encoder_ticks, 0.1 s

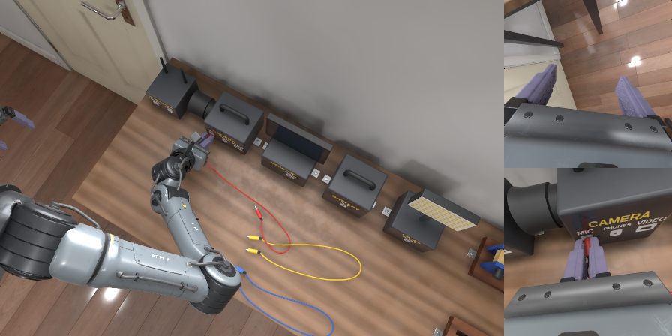R joints 5 56 -61 110 34 -47 -124, 448 -309 938, 77 -12 -63, -16 -99 0, 11. L joints -28 -8 -1 134 40 -108 11, 251 206 983, 4 -33 -94, -79 57 -23, 94. Torso joints 674. Base. Camera 90 -600 2110, 26 11 -96, 36 -93 -1
2107,2688,1350,3303,2433,1515,633,11,1727,1955,2038,3570,2502,818,2172,94,674,0,0,2048

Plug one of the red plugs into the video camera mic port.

2117,2684,1358,3293,2419,1517,641,0,1730,1956,2038,3568,2502,817,2174,94,674,0,0,2048
